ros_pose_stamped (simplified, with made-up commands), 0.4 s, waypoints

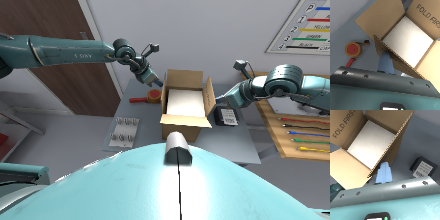R 440 -173 327, 40 41 -82, 71 -71 -1, 0. L 525 61 327, 29 -50 -82, -88 -47 -2, 0. Base. Head 5 52. Camera 104 6 682, 61 5 -79, 8 -100 0
right_pose: {position: {x: 0.4396, y: -0.1726, z: 0.3266}, orientation: {x: -0.881, y: -0.365, z: -0.278, w: 0.119}}
right_gripper: {position: 0.0000}
left_pose: {position: {x: 0.5249, y: 0.0614, z: 0.3271}, orientation: {x: 0.817, y: -0.492, z: 0.264, w: 0.145}}
left_gripper: {position: 0.0000}
base: {forward: 0.0000, left: 0.0000, turn_left: 0.000}
head: {pan: 0.080, tilt: 0.914}

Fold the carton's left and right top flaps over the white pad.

right_pose: {position: {x: 0.4379, y: -0.0990, z: 0.3099}, orientation: {x: -0.918, y: -0.258, z: -0.288, w: 0.091}}
left_pose: {position: {x: 0.5233, y: -0.0085, z: 0.2968}, orientation: {x: 0.816, y: -0.491, z: 0.266, w: 0.148}}
head: {pan: 0.081, tilt: 0.914}
